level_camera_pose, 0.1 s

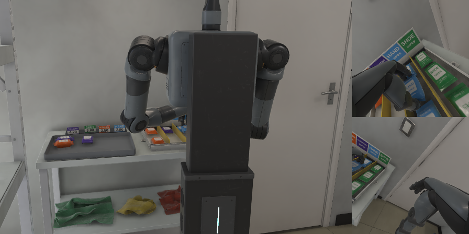R 391 259 1530, 0 100 0, -10 0 99, 96, tips 17 -13 122, 29 106 123, 6 107 125, -18 107 121. L 65 451 1610, 0 100 0, 22 0 -98, 58, tips 16 -9 124, 27 -83 125, 6 -83 125, -13 -41 65. Base. Camera 511, 0 24 97, 100 -2 0
R598565633500600500490500599096t500500500i500500500m500500500r500500500 L516613653500600500522500402058t500500500i500500500m500500500r500500500 B500500500

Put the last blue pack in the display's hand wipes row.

L516618653500600499522499402054t500497500i500501500m500501500r500500499
